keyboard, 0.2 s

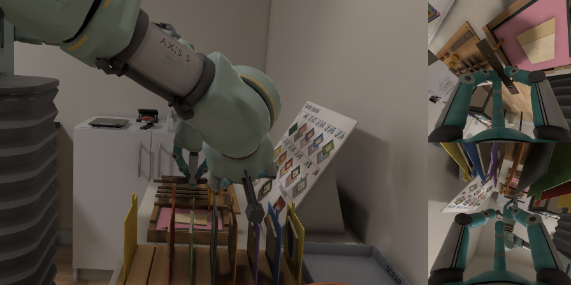R 49 168 692, 9 48 87, -97 -17 19, 17, tips 0 -17 147, 14 9 147, -14 8 146. L -30 261 990, -1 93 36, 2 36 -93, 11, tips 0 18 146, 6 -10 144, -6 -10 144. Base. Camera 1168, 1 18 98, 100 -6 0

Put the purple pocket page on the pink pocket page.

R> d14 f9 s16 k3 q6 l4 x1 L> d1 f2 s1 x11
